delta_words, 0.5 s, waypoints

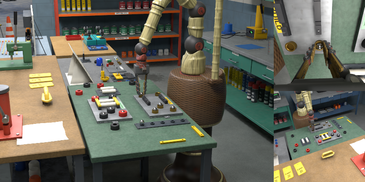R 29 785 2423, 0 100 1, -97 1 -25, 26. Base. Camera 832, 0 31 95, 100 0 0

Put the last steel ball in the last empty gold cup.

R up 8 tipaway 0 open 9 B500500500
